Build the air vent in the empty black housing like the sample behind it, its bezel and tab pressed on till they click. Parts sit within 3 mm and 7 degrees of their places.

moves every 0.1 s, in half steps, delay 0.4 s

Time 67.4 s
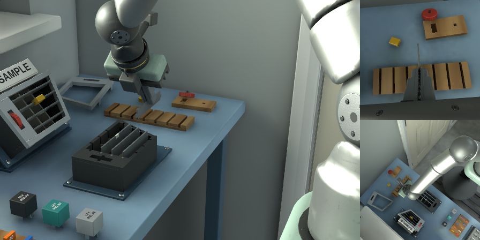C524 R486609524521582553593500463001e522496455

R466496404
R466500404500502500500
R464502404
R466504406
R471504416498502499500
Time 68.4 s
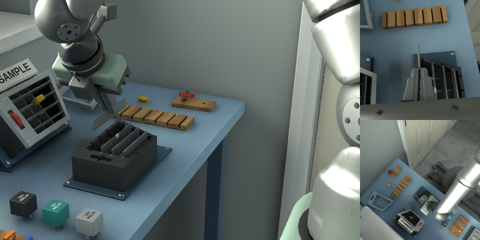C524 R470598481521582553593500462001e517483434

hold
hold
R500504500502500501500
R502510501503500503500
R502512501503500505500
R502510501501500504500
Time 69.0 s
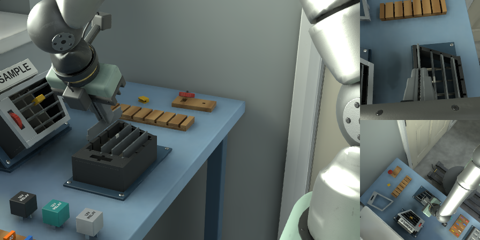C524 R469600478521583552592500462001e515484435

R500510500501500502500
R500510500
R501508498
R503504497
R505504497
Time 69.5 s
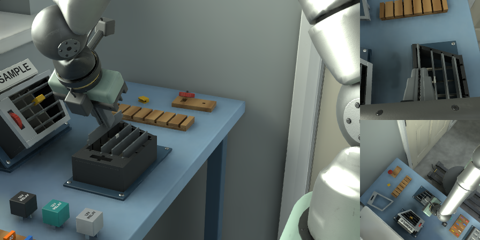C524 R469603478519582554592503462001e515484435

R502504499
R501504498
hold
hold
R502502501
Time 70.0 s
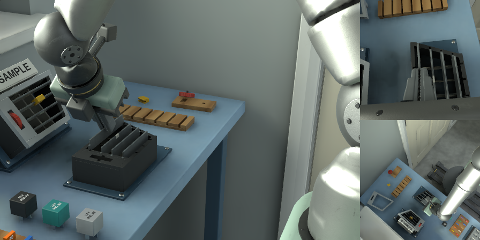C524 R470605478519582554592504462001e514485435

hold
R502500499
hold
R502500499
hold
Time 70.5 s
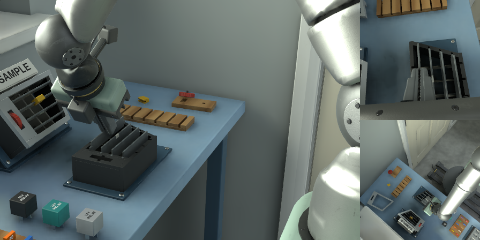C524 R470605477519582554592504462001e513485435

R502500501499500496500
R499502502498500491500
R499502502502500492500
R500502500504500495500
R499502498
R499504498500500500500
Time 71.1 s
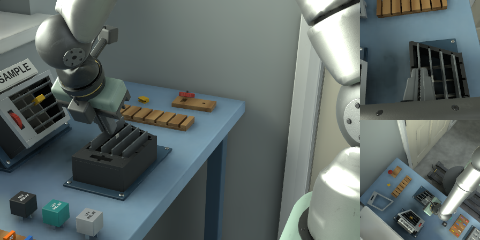C524 R470605478520582554592502462001e513486435

R500506500495500503500
R500506500493500502500
R499504502
hold
hold
